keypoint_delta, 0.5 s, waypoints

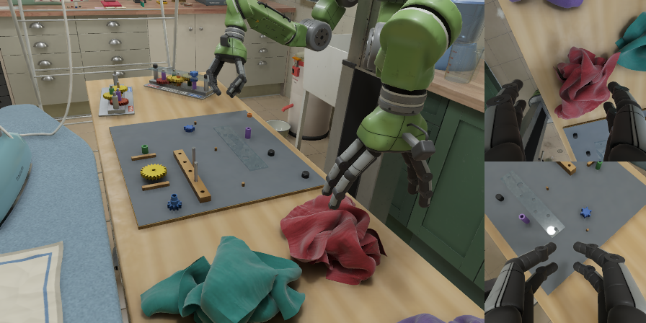R -38 358 1046, -15 87 -47, -96 -1 28, 25, tips 18 -21 147, 18 21 146, -18 21 147, -18 -21 146. L 231 332 493, 0 100 0, -100 0 -9, 126, tips 18 74 147, 18 -74 147, -18 -74 147, -18 74 147. Base. Camera 454, 2 49 87, 100 -4 0

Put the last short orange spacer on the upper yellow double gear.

R574532521513487479502488473t500500500i500500500m500500500r500500500 L500500500 B500500500
